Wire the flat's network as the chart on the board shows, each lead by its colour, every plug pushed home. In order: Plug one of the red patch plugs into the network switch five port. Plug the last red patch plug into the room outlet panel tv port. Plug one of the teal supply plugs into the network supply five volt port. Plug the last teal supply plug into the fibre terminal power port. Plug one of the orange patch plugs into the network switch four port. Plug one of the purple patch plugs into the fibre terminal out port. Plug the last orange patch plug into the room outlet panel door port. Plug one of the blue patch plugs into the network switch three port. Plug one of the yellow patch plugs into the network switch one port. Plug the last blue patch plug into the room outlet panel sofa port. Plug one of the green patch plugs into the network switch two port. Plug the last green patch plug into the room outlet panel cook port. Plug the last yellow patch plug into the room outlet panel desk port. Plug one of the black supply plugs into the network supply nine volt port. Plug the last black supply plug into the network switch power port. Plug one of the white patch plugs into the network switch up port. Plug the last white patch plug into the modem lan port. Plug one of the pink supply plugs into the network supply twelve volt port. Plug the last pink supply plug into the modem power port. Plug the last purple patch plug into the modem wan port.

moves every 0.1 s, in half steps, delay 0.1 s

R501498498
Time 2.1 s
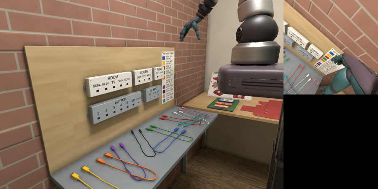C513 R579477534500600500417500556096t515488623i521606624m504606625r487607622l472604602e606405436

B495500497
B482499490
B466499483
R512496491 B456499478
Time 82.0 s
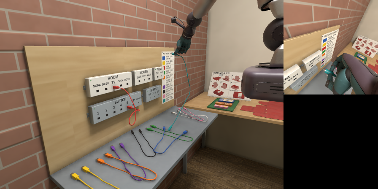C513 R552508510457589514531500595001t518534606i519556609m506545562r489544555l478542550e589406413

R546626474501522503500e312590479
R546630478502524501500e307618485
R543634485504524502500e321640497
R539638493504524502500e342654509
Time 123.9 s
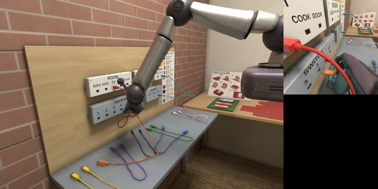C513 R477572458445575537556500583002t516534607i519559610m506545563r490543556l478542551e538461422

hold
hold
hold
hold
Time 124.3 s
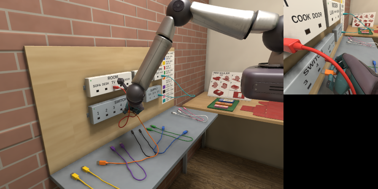C513 R477572458445575537556500583002t516534607i519559610m506545563r490543556l478542551e538461422

hold
hold
R497498501496516503500
R490496502493530505500
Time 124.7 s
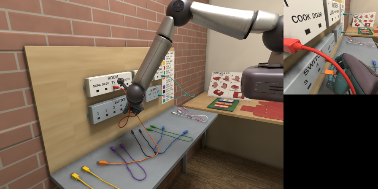C513 R477572458445575537556500583002t516534607i519559610m506545563r490543556l478542551e538461422

R487496505493530505500
R488496505
R494498508496508505500
R498500508493502505500
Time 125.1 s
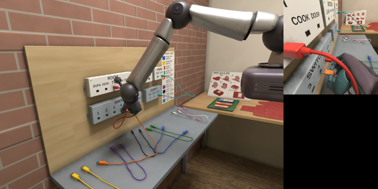C513 R475572459449575542567503575002t516534607i519559610m506545563r490543556l478542551e537464423

R500502509489500504500
R503502508487502503500
R501500507487510494500
R498496504488516488500
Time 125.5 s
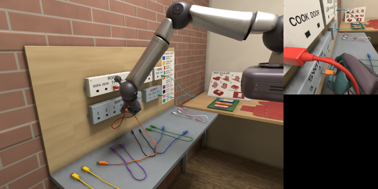C513 R475572460448576539567509574002t515534606i519559610m506545563r490543556l478542551e538463425

R496492500493520483500
R495492497495518482500
R495492497500512487500
hold
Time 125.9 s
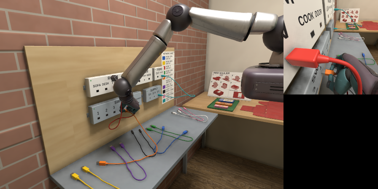C513 R474571459458581540574506567002t515535606i519559610m506545563r490543556l478542551e537467425

hold
hold
hold
hold
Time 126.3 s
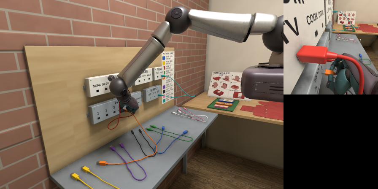C513 R474571459461582541576503565002t515535606i519559610m506545563r490543556l478542551e537467424

R498496504498500499500
R495496506497500496500
R492496507
R490496511
hold
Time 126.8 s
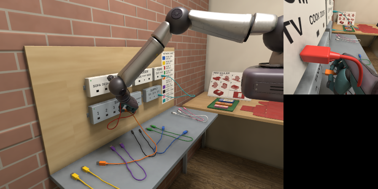C513 R474571459462583540576503565002t515535606i518559610m506545563r490543556l478542551e537468425

hold
hold
hold
hold
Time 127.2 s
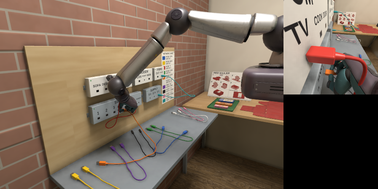C513 R473571460462583540576503565002t515535606i519559610m506545563r490543556l478542551e537469425

hold
hold
hold
hold
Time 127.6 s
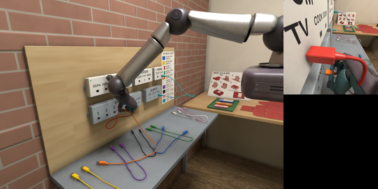C513 R473571460462583540576503565002t515535606i519559610m506545563r490543556l478542551e537469425

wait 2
R499498502t504516491i503481488
R502498501t500502499i500498499
Rt500498500i500502500
R503498499t500495501i500504500
R505500498502492501500t500491500i499510499m500499502r500499502l500499501
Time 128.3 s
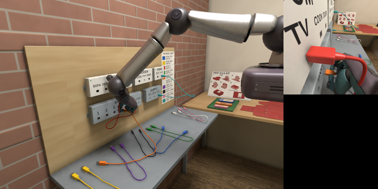C513 R473571460462583540576503565006t514532606i519562610m506545563r490543556l478542551e537469425

R509500495504486502500t502492500i499508498m500499506r500499504l500499503
R515500492505480503500t502497500i499504498m500498507l501498506
R521500488506478501500i499499499m500499507r500499506l500500504
R525502486506476501500t501501500m500500505l500500502
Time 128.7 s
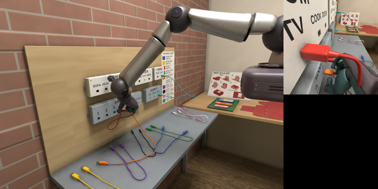C513 R474571459458582539570502572015t516526607i517568608m506543570r490541561l478540556e538465424

R526502484506476501500t501501500r500499505l500500502
Rm500501502r500500502
R512500493502490501500r500500502
Rl501500502
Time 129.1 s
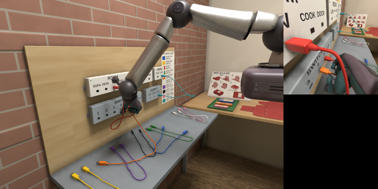C513 R477572457454581536562500578014t517527607i517567608m506544574r490540565l478540557e538462424

hold
hold
Rl500499501
hold
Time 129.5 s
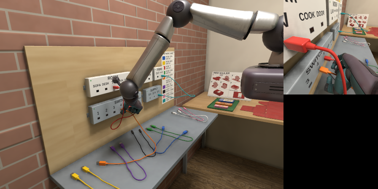C513 R477572457453581536561500579013t517527607i517567608m506544574r490540566l479540559e538462424

hold
Rt500501500i500498500
Rt501505500i501495500
R502500501i501495500
Rt500504500i501495500
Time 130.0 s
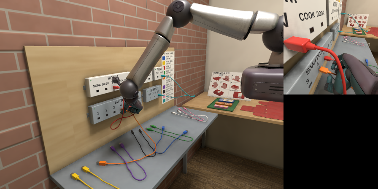C513 R477572457454581536561500579008t518531607i518563608m506544574r490540566l478539560e538462424

Ri501495500
Ri500495500
R502498501t500502500i500495500
R501498503t500503500i500495500
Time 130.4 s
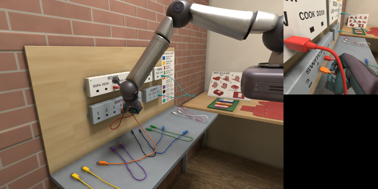C513 R477572457454581536561500579002t517533607i518557608m506544574r490540566l478539560e538462424

Rt500504500i501495500
R501498503
Rt500503499i500500499
Rt501503498i501495497r500500499l500500499
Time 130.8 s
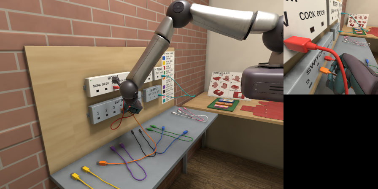C513 R477572457454581536561500579000t517536607i519555609m507544574r490540566l478539560e538462424

Rt501507495i502491494m500500497r500500497l501500497
Rt501510493i502487492
Rm500500497r500500497l501501497
Rm500500497r500500497l501501497
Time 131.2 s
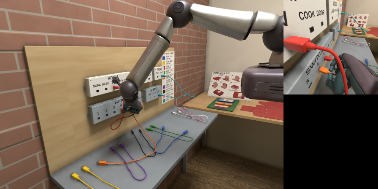C513 R477572457454581536562500579000t518536606i521554608m507544571r490540563l479539557e538462424

R499498502m500500497r500500497
R496496505m500500497r500500497l500500498
R494496508m500500497r500500497l500500498
R488496512
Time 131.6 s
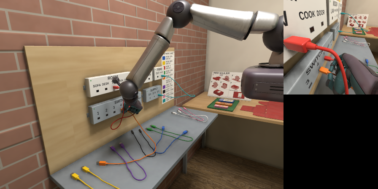C513 R477572457454581536562500579000t518536605i520554608m507544568r490540560l479540554e538462424

R483496516m500500497r500501498l500501498
R478496518
R477496520
R475494519t501510495m500501498r499501499l500501499
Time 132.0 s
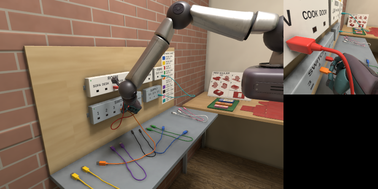C513 R476573459454581536562500579000t517537605i520554608m507544564r490541557l479541552e538464424

R472494520
hold
R473492518r500501499
hold
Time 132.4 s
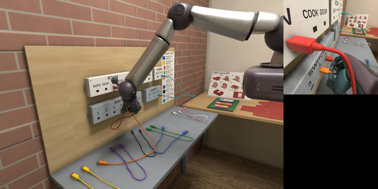C513 R476573459454581536562500578000t517537604i520554607m507545563r490542556l478542551e538465424

hold
R480494513t502509496i501488494r500501500
R488494510t501504499i500495497m500499503r500499502l500499501
R496496505t501494501i499507500m500498507r500498506l501498505
R502498501500500500500t501489502i498514500m500500508r500497506l501497506
R506498501t500487502i498515501m500500508r500499507l500499506
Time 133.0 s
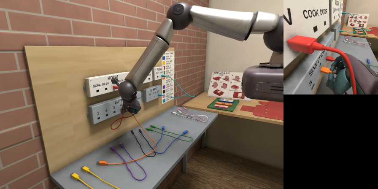C513 R475573458453581536562500579004t517532605i519559605m507543569r490540561l479539555e538464424

R511496501t500492501i498514502l500500504
R520486492i499505501r500500502l500500502
R533470478i500500501m499500502r500500501
R552454461l500500501
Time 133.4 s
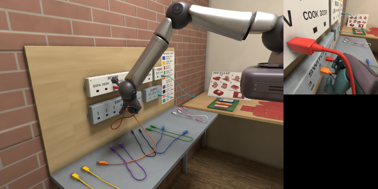C513 R477571458454581536562500578018t517524606i517571608m506543574r490540565l478539559e538462424

R571442446
R592444430
R606450420
R616456414
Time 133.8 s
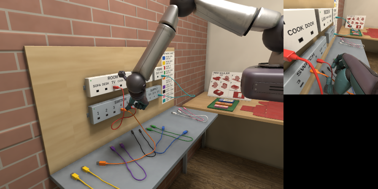C513 R489563448454581536562500579017t517524606i517570608m506543575r490540566l478539560e543449421

R619460411
R618462413
R614464418
R603468426
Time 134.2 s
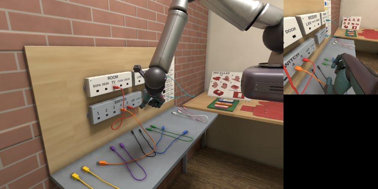C513 R505558436454581536562500579017t517524606i517570608m506543575r490540566l478539560e546441418

R591472433
R577476444
R565480454
R544486468
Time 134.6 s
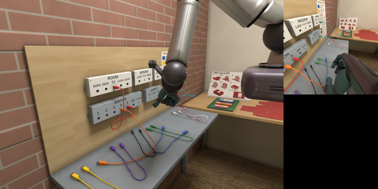C513 R519553425454581536562500579017t517524606i517570608m506543575r490540566l478539560e549434412

hold
hold
hold
hold
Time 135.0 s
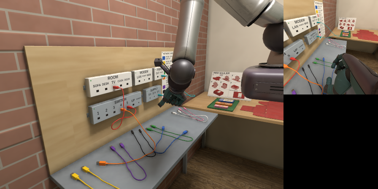C513 R522552423454581536562500578017t517524606i517570608m506543575r490540566l478539560e550433411

B500501500
B500508500
B500520500
B500535500
B499546500
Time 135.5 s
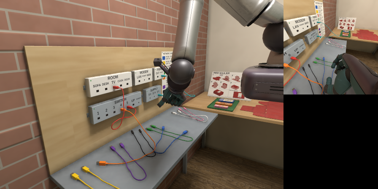C513 R520552419454581536562500578017t517524606i517570608m506543575r490540566l478539560e545433405

B499553500
B499554500
B500551500
B500543500
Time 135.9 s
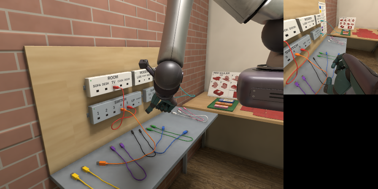C513 R505552400454581536562500578017t517524606i517570608m506543575r490540566l478539560e532433387

B500531500
B500517500
hold
hold
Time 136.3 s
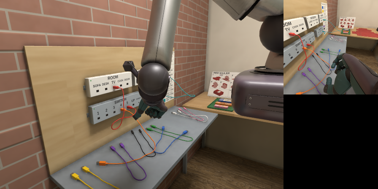C513 R498552391454581536562500578017t517524606i517570608m506543575r490540566l478539560e526433380

hold
hold
hold
hold
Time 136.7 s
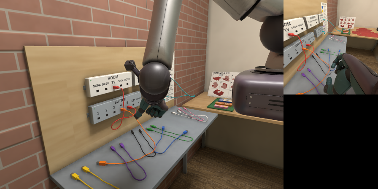C513 R499552392454581536562500578017t517524606i517570608m506543575r490540566l478539560e526433380

hold
hold
R491516513t500501500i500499499
R475534528500502500500t500503499i500496498m501500499l501500499
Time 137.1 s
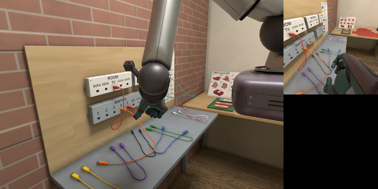C513 R498553392454581536562500578017t517524606i517570608m506543575r490540566l478539560e526433380

R457560548500508500500t500502500i500497500m501500500l501500500
R445578562498512499500t500504499i501496499m500500499r500500499l500500499
R436590571498516499500t500500501i500500501m500501500r500500501l500500501
R431596577498518499500t500503499i501496499m500500499r500500499l500500499
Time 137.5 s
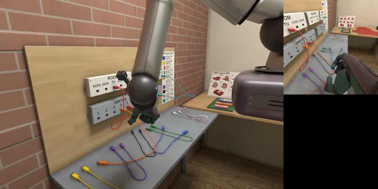C513 R490563400457582538566500575012t517528606i518566607m506543574r490540566l479539559e520443384

R426598577498518499500t500499501i500501501m500500501r500500501l500500501
R425600577498518499500
R424600574498520499500
R423600571498520499500t500499500i499501500
